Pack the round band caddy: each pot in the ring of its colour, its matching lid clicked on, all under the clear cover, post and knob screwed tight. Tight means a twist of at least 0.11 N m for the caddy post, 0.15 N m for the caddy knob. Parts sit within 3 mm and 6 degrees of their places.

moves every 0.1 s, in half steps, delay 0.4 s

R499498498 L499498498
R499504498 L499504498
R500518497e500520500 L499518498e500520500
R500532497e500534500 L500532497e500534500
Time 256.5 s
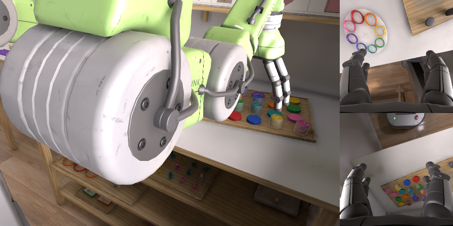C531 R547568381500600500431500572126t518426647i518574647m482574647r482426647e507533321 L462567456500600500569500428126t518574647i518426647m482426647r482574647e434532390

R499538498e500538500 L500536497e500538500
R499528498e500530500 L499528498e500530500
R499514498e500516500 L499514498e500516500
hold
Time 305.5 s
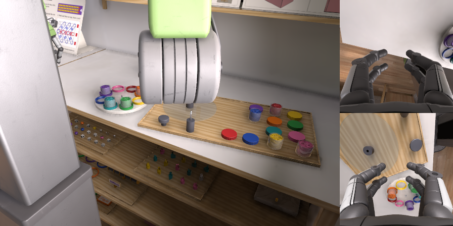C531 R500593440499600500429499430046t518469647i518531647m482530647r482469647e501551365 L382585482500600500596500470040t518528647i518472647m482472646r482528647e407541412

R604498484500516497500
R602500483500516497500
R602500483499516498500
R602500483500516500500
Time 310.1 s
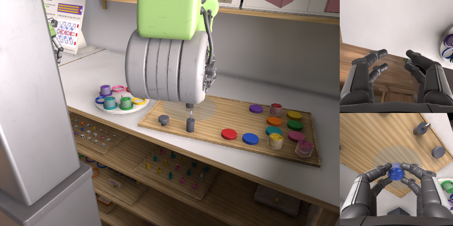C531 R516594441501600500407501464018t519483645i518517645m482517645r482483645e503553368 L382585482500600500595500470040t518528647i518472647m482472646r482528647e407541412

R402498519
R402498519e465492529
R400498518e463488531
R400498518
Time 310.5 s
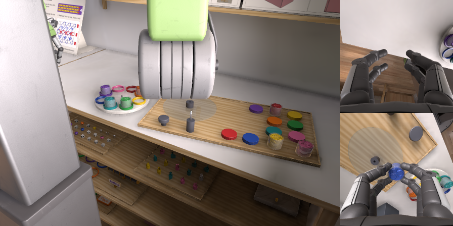C531 R493594446501600500407501464018t519483645i518517645m482517645r482483645e497553373 L382585482500600500595500470040t518528647i518472647m482472646r482528647e407541412

R402498519
R400498520
R402502519
R406506518
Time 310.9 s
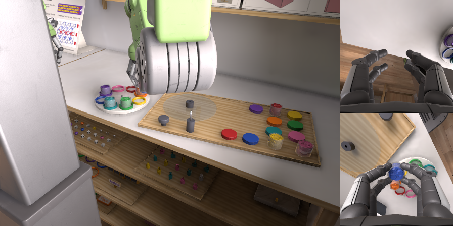C531 R471594451501600500407501464018t519483645i518517645m482517645r482483645e488551380 L382585482500600500595500470040t518528647i518472647m482472646r482528647e407541412

R412510516
R431520512
R453528508
R478530504
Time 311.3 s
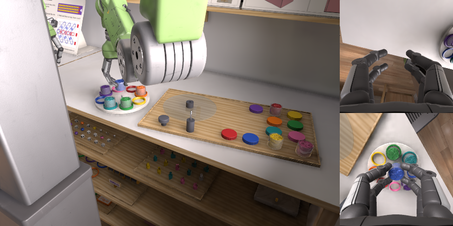C531 R449594455501600499407501464018t519483645i518517645m482517645r482483645e478548388 L382585482500600500595500470040t518528647i518472647m482472646r482528647e408541412

R496528501
R503522498
R503514498
R502506499
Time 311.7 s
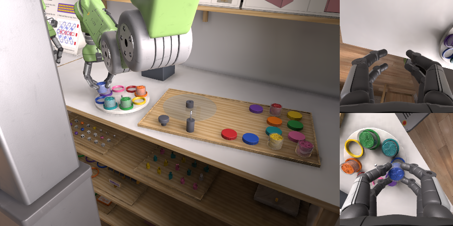C531 R435600458501600499407501464018t519483645i518517645m482517645r482483645e472547391 L382585482500600500595500470040t518528647i518472647m482472646r482528647e408541412

hold
hold
R503504498
R503510498
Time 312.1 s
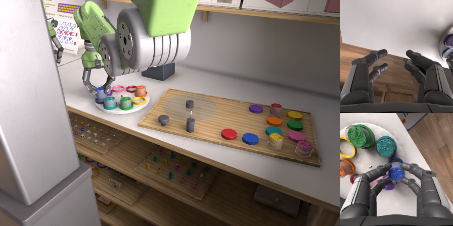C531 R435604459500600500407500464018t519483645i518517645m482517645r482483645e472548391 L383585482500600500595500470040t518528647i518472647m482472646r482528647e408541412

R503516498
R500516497
R500512497
R500510497
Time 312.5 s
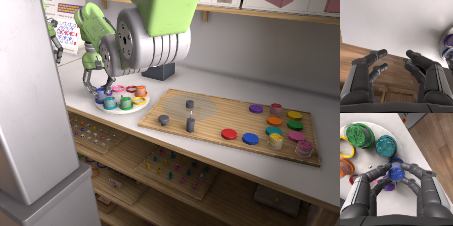C531 R435605459500600500407500464018t519483645i518517645m482517645r482483645e472548391 L382585482500600500595500470040t518528647i518472647m482472646r482528647e408541412

hold
hold
hold
Rt499508497i501488496m501487495r501513495
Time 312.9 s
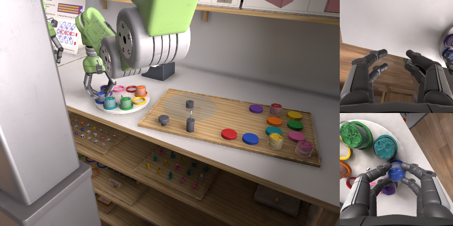C531 R435608459500600500407500464018t519483645i518517645m482517645r482483645e472549391 L382585482500600500595500470040t518528647i518472647m482472646r482528647e408541412

R500500497t500503499i500496499m500496499r500505499
Rt500499500i500501500m500501500r500499500
R500498497t500499500i500501500m500501500r500499500
R502490496t500498500i500502500m500501500r500498500
R502480496t500498500i500502500m500502500r500498500
R505464496t500494500i500506500m500506500r500494500
R515454496t499488500i500511500m500512500r500489500
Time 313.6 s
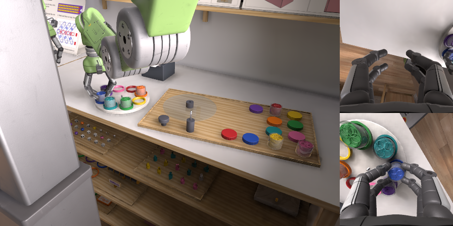C531 R435608459500600500407500464021t519482646i518519645m482519646r482481646e472549391 L382585482500600500595500470040t518528647i518472647m482472646r482528647e408541412

R538450494t499490501i500509501m500510501r500491501
R564454489i500506501
R588466486
R602478485r500499500
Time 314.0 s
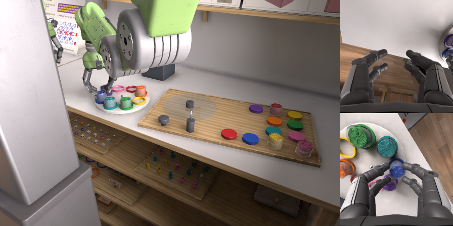C531 R437601458500600501407500464034t519475646i518524646m482524646r482475646e473548390 L382585482500600500595500470040t518528647i518472647m482472646r482528647e408541412

R609490485i500501500
R611496484
R611498484
R609500485
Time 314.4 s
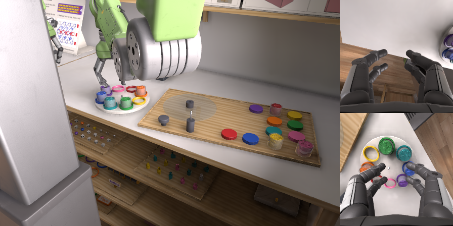C531 R454594456499600501407500464045t518469647i518530646m482530647r482470647e482550386 L382585482500600500595500470040t518528647i518472647m482472646r482528647e408541412

R609500485
R612500485
R611500484
R611500484
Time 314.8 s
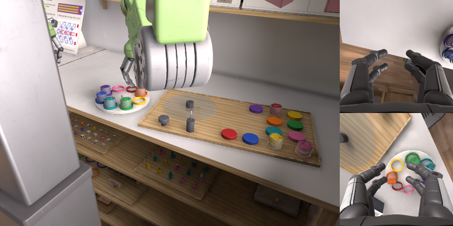C531 R478593453499600501407499464046t518469647i518531646m482531647r482469647e492552380 L382585482500600500596500470040t518528647i518472647m482472646r482528647e407541412

R611500484
R611500484
R609500485e533486497 Le500502500
R608500483
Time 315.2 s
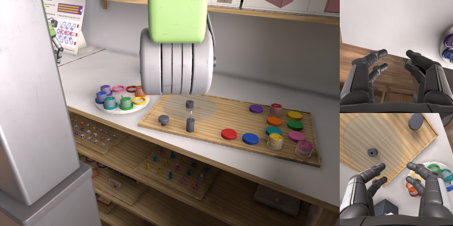C531 R502593450499600500407499464046t518469647i518531646m482531647r482469647e501552376 L382585482500600500595500470040t518528647i518472647m482472646r482528647e407541412

R608500483
R608500483
R609498485
R609498485
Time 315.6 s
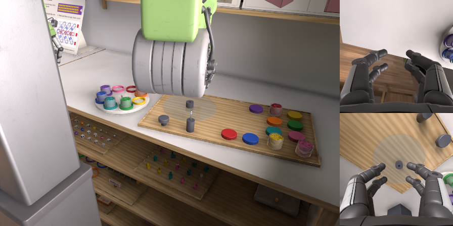C531 R526593447499600500407499464046t518469647i518531646m482531647r482469647e508550375 L382585482500600500595500470040t518528647i518472647m482472646r482528647e407541412

R609498485
R608498483
R608500483
R606502485
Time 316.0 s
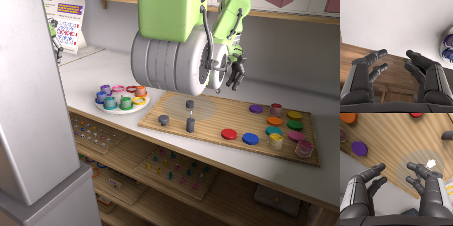C531 R550593444499600500407499464046t518469647i518531646m482531647r482469647e518548376 L382585482500600500595500470040t518528647i518472647m482472646r482528647e407541412

R599506485
R590510487
R570520490
R548528494
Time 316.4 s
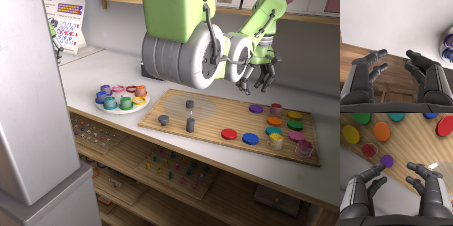C531 R574594441499600500407499464046t518469647i518531646m482531647r482469647e529544380 L383585482500600500595500470040t518528647i518472647m482472646r482528647e407541412

R525532496
R506528498
R496522498
R497512500
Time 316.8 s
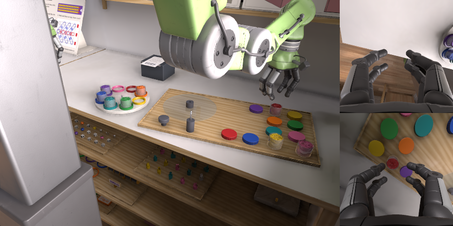C531 R591598439499600500407499464046t518469647i518531646m482531647r482469647e539542382 L383585482500600500595500470040t518528647i518472647m482472646r482528647e407541412

R497506500
hold
hold
hold
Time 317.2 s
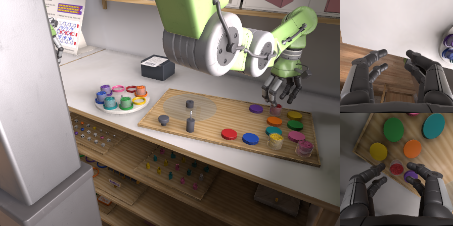C531 R591603439500600500407500464046t518469647i518531646m482531647r482469647e539543382 L383585482500600500595500470040t518528647i518472647m482472646r482528647e407541412

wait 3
R499498498
hold
hold
R499514498t500506500i500495500m500494500r500506500e502516503
R499528498t500511500i500489500m500489500r500511500e501518502
R498526497t500512500i500488500m500488500r500512500
R499514498i500489500m500490500r500511500
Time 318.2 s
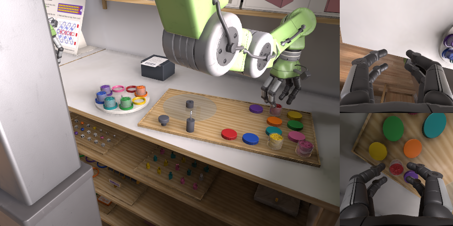C531 R591604439500600500407500464046t518469647i518531646m482531647r482469647e539544382 L383585482500600500595500470040t518528647i518472647m482472646r482528647e407541412

R499508498t500504498i500494498m500494498r500506498
R500502497t500508497i500489496m500488496r500512496
Rt500513495i500483493m500481492r500518492
Rt500513495i500483493
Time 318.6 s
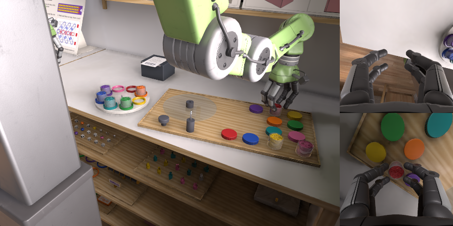C531 R591609439500600500407500464025t518480647i518521647m482520647r482480647e539546382 L383585482500600500595500470040t518528647i518472647m482472646r482528647e407542412

R499500498
hold
R499498498
R499490498
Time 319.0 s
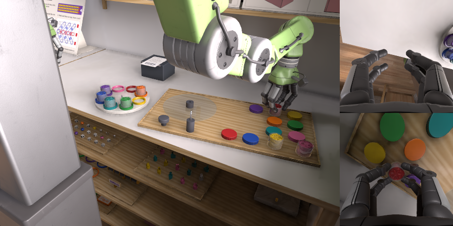C531 R591609439500600500407500464019t519483646i518518646m482517646r482483646e539547382 L383585482500600500595500470040t518528647i518472647m482472646r482528647e407542412

R499480498
R494466499500496500500
R484456502500492500500
R463448511500490500500
R440448517500488500500
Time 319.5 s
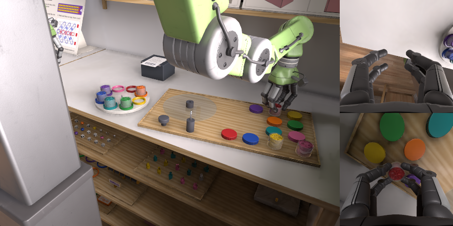C531 R591608439500600500407500464018t519483645i518517645m482517646r482483646e538546382 L383585482500600500595500470040t518528647i518472647m482472646r482528647e407542412

R423458524498488501500
R409474529498490501500
R403486531498490501500
R403494531498488501500
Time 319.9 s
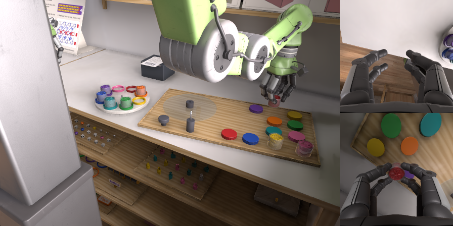C531 R585598441500600501409501458018t519483645i518517645m482517646r482483646e534545382 L383585482500600500595500470040t518528647i518472647m482472646r482528647e407542412

R403498531500488500500
R402498529501490502500
R403498528500490503500
R403500528500490503500
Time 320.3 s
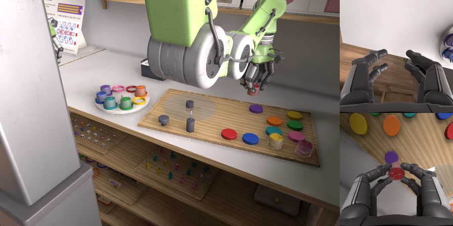C531 R565593447501600500413500451018t519483645i518517645m482517646r482483646e524546383 L382585482500600500595500470040t518528647i518472647m482472646r482528647e407542412

R405500530501490502500
R405498530500488500500
R405498530500488500500
R403500531501490502500
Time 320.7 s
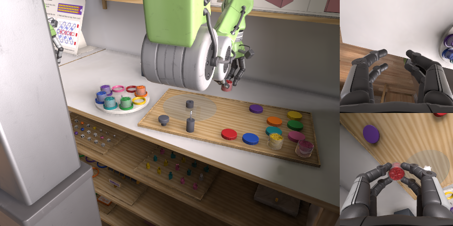C531 R544593454500600500417500444018t519483645i518517645m482517646r482483646e516547384 L382585482500600500595500470040t518528647i518472647m482472646r482528647e407542412

R403498531501490502500
R406498528501490502500
R403498528501490502500
R403498528501488502500
